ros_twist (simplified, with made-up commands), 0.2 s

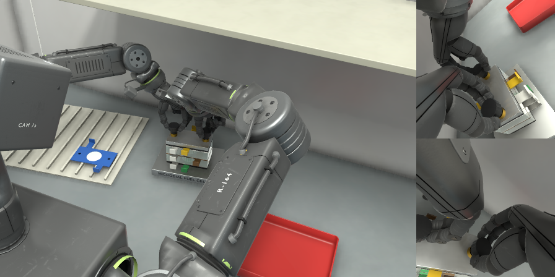R 629 -43 924, -1 0 -100, 98 -20 -1, 22, tips 13 22 105, 20 57 105, 5 56 105, -8 34 55, -18 33 50. L 616 39 925, 0 2 -100, -28 96 2, 22, tips 12 -22 104, 20 -57 105, 5 -56 105, -8 -34 55, -18 -33 50. Base. Camera -169 -349 1575, 74 27 -62, 38 -92 4

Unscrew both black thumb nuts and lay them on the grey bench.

right_twist: {linear: {x: -0.002, y: 0.000, z: -0.001}, angular: {x: 0.02, y: 0.02, z: 1.82}}
right_gripper: {position: 0.006}
right_thumb: {thumb_x: 0.004, thumb_y: 0.033, thumb_z: -0.013}
right_index: {index_x: 0.000, index_y: -0.017, index_z: -0.006}
right_middle: {middle_x: -0.001, middle_y: -0.015, middle_z: -0.006}
right_ring: {ring_x: 0.001, ring_y: 0.000, ring_z: -0.006}
right_little: {little_x: -0.001, little_y: 0.000, little_z: -0.005}
left_twist: {linear: {x: -0.002, y: -0.003, z: -0.003}, angular: {x: -0.01, y: -0.01, z: 1.79}}
left_gripper: {position: 0.006}
left_thumb: {thumb_x: 0.003, thumb_y: -0.023, thumb_z: -0.007}
left_index: {index_x: -0.002, index_y: 0.011, index_z: -0.004}
left_middle: {middle_x: 0.002, middle_y: 0.009, middle_z: -0.004}
left_ring: {ring_x: 0.000, ring_y: 0.000, ring_z: -0.005}
left_little: {little_x: 0.000, little_y: 0.000, little_z: 0.000}
cmd_vel: {linear: {x: 0.000, y: 0.000}, angular: {z: 0.00}}
